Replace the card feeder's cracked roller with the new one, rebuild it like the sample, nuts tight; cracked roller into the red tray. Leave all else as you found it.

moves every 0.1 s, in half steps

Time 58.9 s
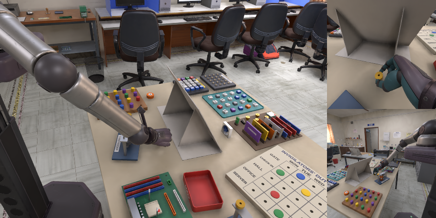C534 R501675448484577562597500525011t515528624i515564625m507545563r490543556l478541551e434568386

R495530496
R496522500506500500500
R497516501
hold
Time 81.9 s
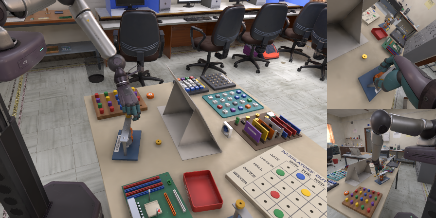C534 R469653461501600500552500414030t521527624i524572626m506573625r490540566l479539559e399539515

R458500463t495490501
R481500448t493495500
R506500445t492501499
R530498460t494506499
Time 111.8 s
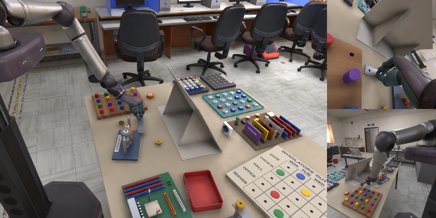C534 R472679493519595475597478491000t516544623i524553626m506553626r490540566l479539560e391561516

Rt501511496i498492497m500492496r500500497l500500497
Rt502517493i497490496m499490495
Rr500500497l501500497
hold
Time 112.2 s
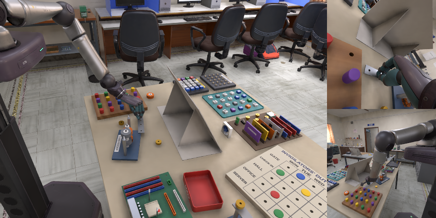C534 R472679493519595475597478491000t515546623i523552625m505550624r490540562l479540556e391561516

R498486499502496501500t501507496i499497498m500499498
R499470497503490503500t500485501i502515501m501517501r500500502l500500502
R497456497505486504500t499465502i502529501m501527502l500500503e428510515
R497452490503488503500t499462502i501527501m500530501l500500504
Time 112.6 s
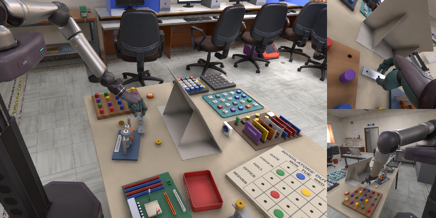C534 R472675493519596478598480496031t515525625i525572627m506570626r490540564l479539558e384561518

R496454488503488503500i500521499m500522500r500500502l500500502
R499458487503490503500i499510499r500500502e533440504
R500460489505488504500t501497500i499504499m501504500e563418498
R497454484504486506500
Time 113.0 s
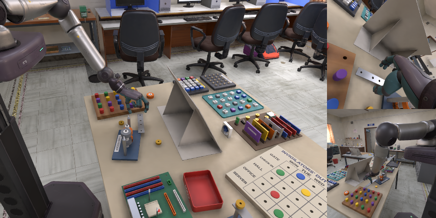C534 R472668491518596481598482502064t515507624i524586625m506586626r490540566l478539559e386554519

R496428471506480507500
R493408450507472509500
R490406426511468511500
R484420406510466512500
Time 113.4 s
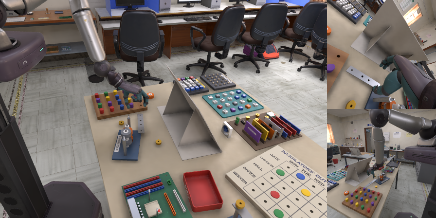C534 R472654482516598487598486516063t515507624i524586625m507586626r490540566l478539559e406530511

R482444389510466514500e626418392
R479466379510466514500e616454390
R479484370510468514500
R479494368508468514500
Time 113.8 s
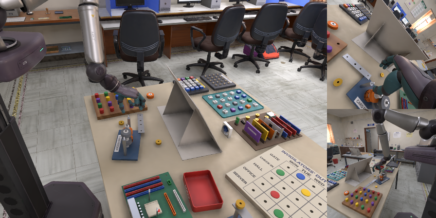C534 R469648463510599495594492534063t515508624i524586625m507586626r490540566l478539559e427520492

R479500368508468514500
R480508377505468515500e577528392
R484524402506472513500e562538414
R489536434505478510500e543546442
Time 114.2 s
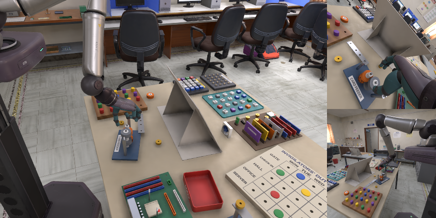C534 R466650443503600499586498550063t515507624i524586625m507586626r490540566l478539559e441523474

R492534465503486508500
R496524483500492504500
hold
hold
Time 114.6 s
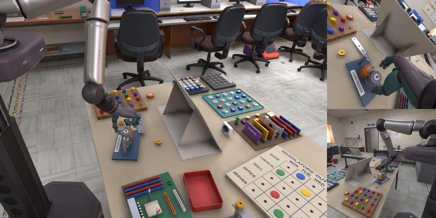C534 R465654440500600500584500555063t515507624i524586625m507586626r490540566l478539559e444529469

hold
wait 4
R498510499t500506500i500494500m500495500
R498520499
R498528499i500495500m500495500
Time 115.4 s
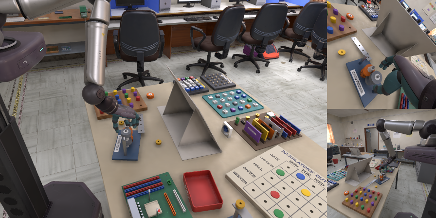C534 R465655441500600500584500555055t515512624i524581625m507583626r490540566l478539559e445530469

R499528497t500504500i500495500m500494500
R497526497t500504500i500495500m500494500
R497522497t500504500i500495500m500494500
Rt500504500i500495500m500494500
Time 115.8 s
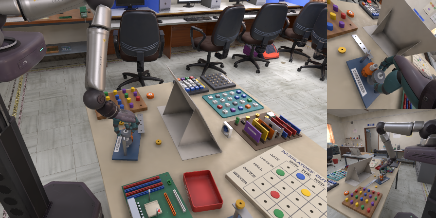C534 R465660440500600500584500554044t515516624i524576625m507576626r490540566l478539559e445534468

R498506499t500504500i500495500m500494500
Rt500504500i500495500m500494500
Rt500501500i500499500m500499499
Rt500506499i500498500m500497499r500500499
Rt501512498i499496499m499495498r500500497l501500497
